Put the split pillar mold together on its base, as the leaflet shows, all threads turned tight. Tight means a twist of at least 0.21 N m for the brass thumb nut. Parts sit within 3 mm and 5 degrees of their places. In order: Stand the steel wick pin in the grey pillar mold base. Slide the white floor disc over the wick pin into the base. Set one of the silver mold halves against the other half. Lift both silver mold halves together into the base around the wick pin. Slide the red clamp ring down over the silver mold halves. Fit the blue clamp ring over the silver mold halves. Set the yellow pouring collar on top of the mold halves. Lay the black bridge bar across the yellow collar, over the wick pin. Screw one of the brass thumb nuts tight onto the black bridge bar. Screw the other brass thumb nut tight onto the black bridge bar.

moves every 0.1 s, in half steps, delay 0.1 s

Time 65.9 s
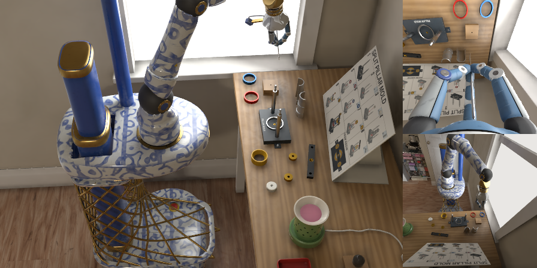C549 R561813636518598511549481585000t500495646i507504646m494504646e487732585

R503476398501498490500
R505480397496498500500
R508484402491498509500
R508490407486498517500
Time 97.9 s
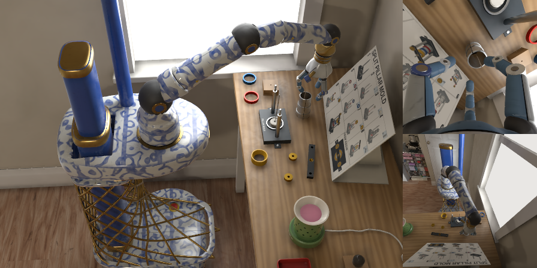C549 R594852613492600498466500594062t500460647i534520647m467519646e527767584

R496500500495558496500
R494498501496558497500
R494500501496558497500
R496500500496558497500
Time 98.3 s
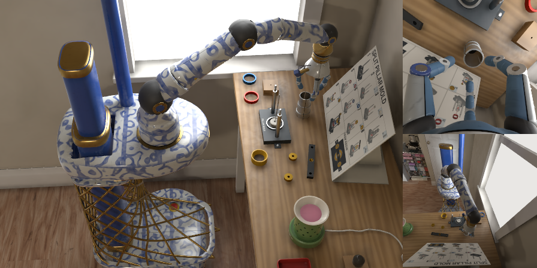C549 R592852613493600498509503600064t500460647i534520647m465520646e525765586

R494500501496558497500
R493498499498560496500
R495498498497558495500
R494500501498558496500
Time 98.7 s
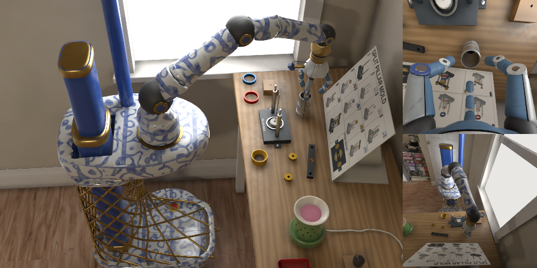C549 R591852613495600499550504586064t500460647i535520647m465520646e523763588

R494500501498558496500
R496498500498558496500
R494498501498558496500
R494500501499558498500
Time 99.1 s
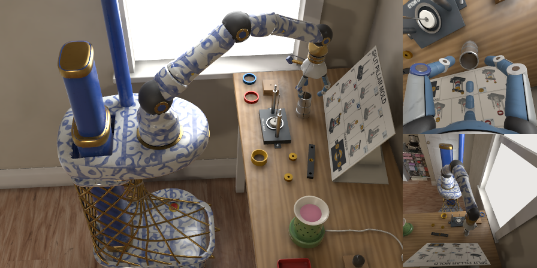C549 R590852613497600499582503558064t500460647i535520647m465520646e520760590

R494500501499558498500
R495500498498558496500
R496500500500554496500
R496500500501548497500
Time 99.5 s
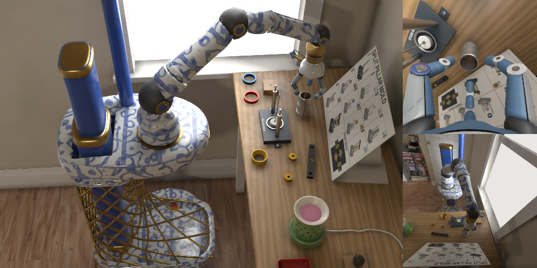C549 R589852613499600500599501514064t500460647i535520647m465520646e517758593

R496500500500540500500
R496500500500532500500
R497500499499524498500
R500498500499512498500
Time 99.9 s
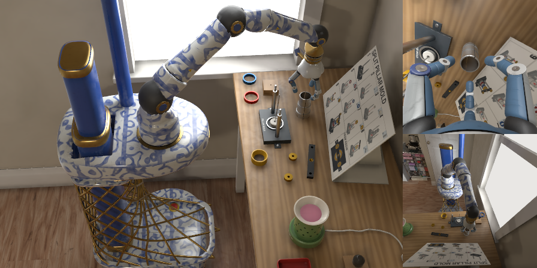C549 R588852613499600500600501491064t500460647i535520647m465520646e516758594

R500498500500504500500
R500500500
hold
R500502500
R500512500
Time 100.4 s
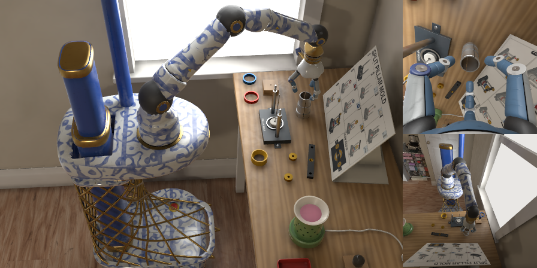C549 R588852613499600500599501488064t500460647i535520647m465520646e516758594

R502524499499502498500
R502536499
R500542500
R499544498
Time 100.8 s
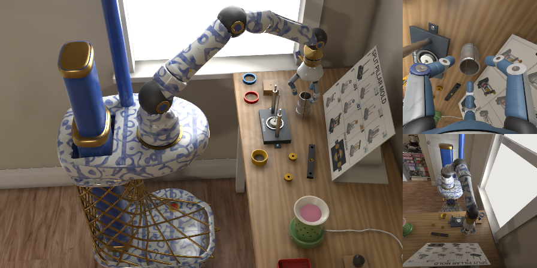C549 R589857613500600499599500487064t500460647i535520647m465520646e517760595

R499540498
R500530500502500499500
R500522500e504510507
R500512500
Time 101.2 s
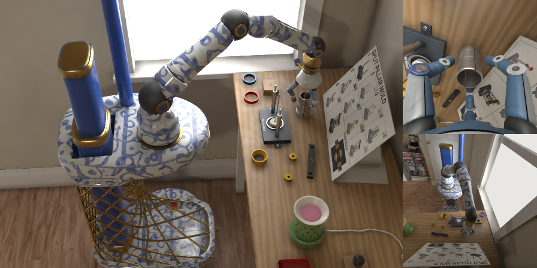C549 R589865613500600500599500487064t500460647i535520647m465520646e519763596

hold
hold
R500498500
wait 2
R499502498t500505500i495497500m504498500
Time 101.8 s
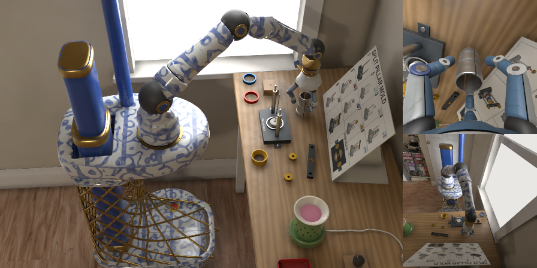C549 R589866613500600500599500487064t500460647i535520647m465520646e519764597

R499506498
Rt500505500i495497500m504498500
Rt500505500i495497500m504498500
R499500498t500505500i495497500m504498500
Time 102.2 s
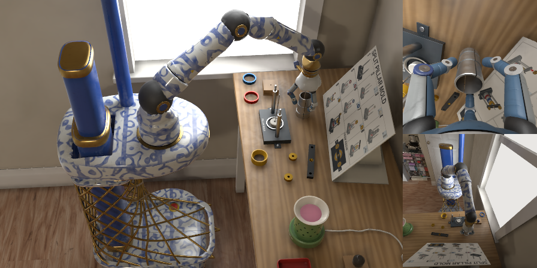C549 R589867613501600500599499487054t500465647i530517647m469518646e520764597

Rt500505500i495497500m504498500
Rt500505500i495497500m504498500
Rt500500499i499499500m504498500
Rt500503499i496498498m503498499
Rt500507497i491495496m508495497
Rt500512497i485492494m513492495
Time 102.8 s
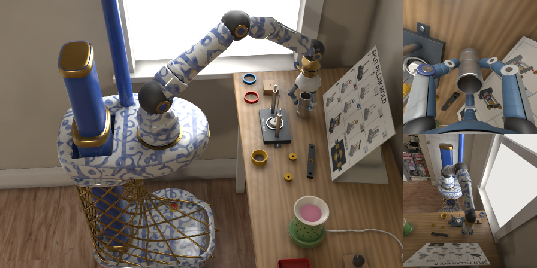C549 R589867613501600500599499487044t500470646i525514647m473515646e520764597

Rt500514495i483490492m516491493
hold
R500492500
R500474500i484491493
R500450500501500497500
